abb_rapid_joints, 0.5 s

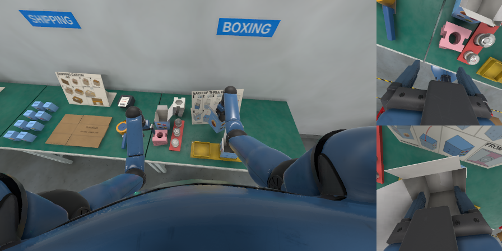R joints 12 32 61 1 -99 -34, 592 -315 216, -10 5 -99, 37 -92 -8, 74. L joints 1 12 95 0 -108 -1, 508 224 237, 0 0 -100, 0 -100 0, 94. Torso joints 831. Base. Camera 97 -9 990, 50 -6 -87, -12 -99 0
T_ROB_R: MoveAbsJ [11.6,32.2,60.9,1.4,-99.0,-33.7], vmax, fine, tool0;
T_ROB_R: g_MoveTo 73.7;
T_ROB_L: MoveAbsJ [1.2,12.4,95.4,0.0,-107.8,-1.2], vmax, fine, tool0;
T_ROB_L: g_MoveTo 94.0;
Set_torso [831.0];
Set_base [0.0,0.0,0.0];

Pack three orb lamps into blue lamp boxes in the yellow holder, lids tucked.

T_ROB_R: MoveAbsJ [26.5,36.1,56.3,1.6,-99.2,-2.2], vmax, fine, tool0;
T_ROB_R: g_MoveTo 79.4;
